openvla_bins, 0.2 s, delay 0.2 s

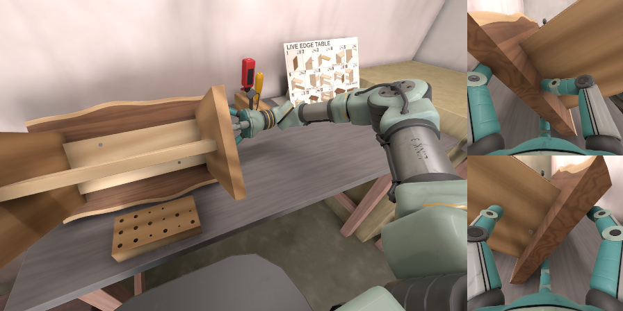R -57 -70 543, -94 24 -26, -29 -10 95, 135, tips 0 -76 147, 65 38 146, -65 38 147. L -402 18 431, 93 -25 28, 31 12 -94, 79, tips 0 0 130, 60 -40 146, -61 -37 146. Base. Head -22 41. Camera 1292, 0 -76 -65

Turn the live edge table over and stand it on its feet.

128 129 125 128 128 128 242 128 128 128 128 128 128 128 128 128 128 128 128 128 128 128 141 128 128 128 128 128 128 128 128 128 128 128 128 128 128
